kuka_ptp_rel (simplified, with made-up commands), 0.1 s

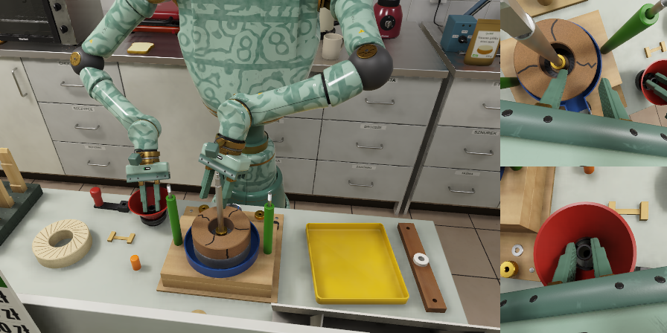R joints 15 51 -62 108 14 -53 74, 378 -227 49, 59 15 -79, 26 -97 0, 22. L joints 78 13 -109 96 64 -67 86, 454 -32 172, 39 -25 -89, -53 -85 0, 47. Torso joints 465. Base. Camera 1104 135 790, -78 -10 -62, -12 99 0

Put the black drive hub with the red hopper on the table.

R: PTP_REL {A1 0.04, A2 -0.05, A3 0.00, A4 -0.24, A5 -0.10, A6 0.44, A7 -0.06}
R: GRIP(33.2)
